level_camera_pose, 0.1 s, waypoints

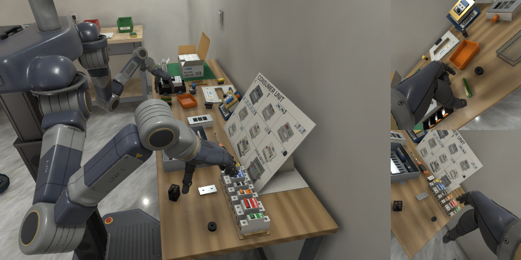R 10 430 429, 0 100 0, 81 0 58, 96, tips 15 -12 123, 21 106 124, 4 106 125, -13 107 122, -28 104 102. L -195 597 1295, 0 100 0, -100 0 -2, 51, tips 15 -1 124, 15 -92 126, 6 -44 74, -10 -40 66, -22 -39 59. Base. Camera 656, -2 56 83, 100 4 0
R503608357500600500581500558096t500500500i500500500m500500500r500500500l500500500 L451649574500600500400500498051t500500500i500500500m500500500r500500500l500500500 B500500500

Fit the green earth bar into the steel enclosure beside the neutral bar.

L451649574500600500400500498052 B500499500
